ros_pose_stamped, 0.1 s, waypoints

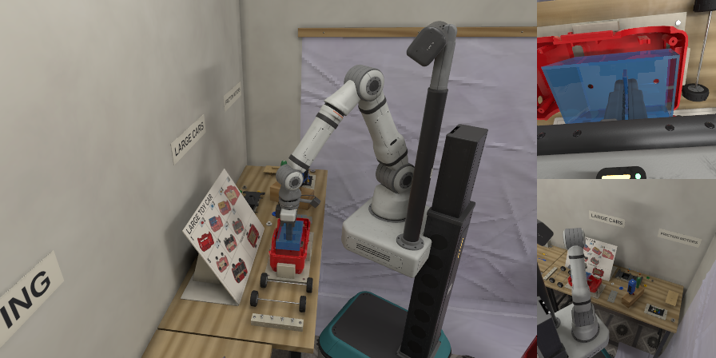R 247 407 116, 0 -1 -100, -50 86 0, 4. Camera -390 1251 867, 58 -68 -45, -76 -64 -2
pose: {position: {x: 0.2471, y: 0.4072, z: 0.1160}, orientation: {x: 0.260, y: -0.966, z: 0.002, w: 0.003}}
gripper: {position: 0.0039}

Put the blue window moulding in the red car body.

pose: {position: {x: 0.2471, y: 0.4072, z: 0.0960}, orientation: {x: 0.260, y: -0.966, z: 0.002, w: 0.003}}
gripper: {position: 0.0011}
